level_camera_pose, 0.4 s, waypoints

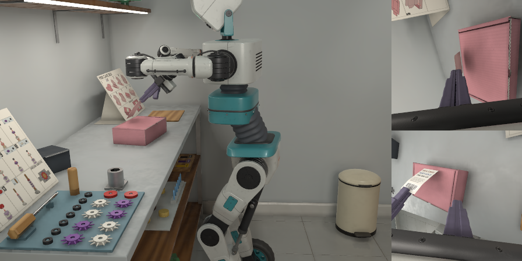R -217 347 2025, -16 83 -54, 24 56 79, 0. L -259 329 1853, -71 67 21, 64 74 -20, 0. Base. Camera 512, -1 25 97, 100 3 0
R446587756484583446524556579000 L435582713429567521564574480000 B500500500

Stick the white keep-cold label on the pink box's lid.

R435590740 L439591712429567522564574480000
